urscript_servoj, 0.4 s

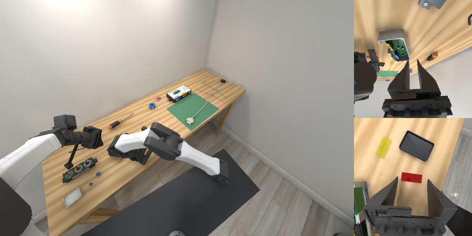R joints 50 57 65 73 119 -63, 414 -63 33, 22 -48 -85, -90 -44 1, 75. L joints 11 23 95 33 70 -33, 501 180 117, 39 -43 -81, 76 65 2, 20. Camera 22 -38 703, 57 -32 -76, -49 -87 0
servoj([0.8655, 0.9932, 1.1347, 1.2680, 2.0720, -1.1018]) # right
rq_move(0) # right
servoj([0.1867, 0.3947, 1.6510, 0.5741, 1.2165, -0.5818]) # left
rq_move(186) # left

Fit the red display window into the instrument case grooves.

servoj([0.8635, 1.0727, 1.0720, 1.2762, 2.0863, -1.0565]) # right
